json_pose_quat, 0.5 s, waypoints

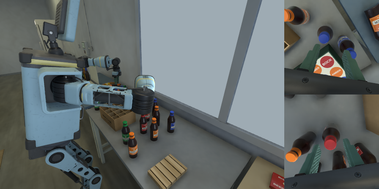R 445 -234 958, -10 -1 -100, -1 100 0, 47. L 529 298 996, -5 7 -100, 76 65 1, 47. Base. Camera -25 -883 1444, 54 73 -42, 80 -60 -3
{"right": {"position": [0.445, -0.234, 0.958], "rotation": [0.048, 0.005, -0.999, 0.002], "gripper": 0.047}, "left": {"position": [0.529, 0.298, 0.996], "rotation": [0.040, -0.418, -0.908, -0.021], "gripper": 0.047}, "base": [0.000, 0.000, 0.000]}

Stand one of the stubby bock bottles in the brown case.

{"right": {"position": [0.446, -0.239, 0.923]}, "left": {"position": [0.528, 0.298, 0.996]}}
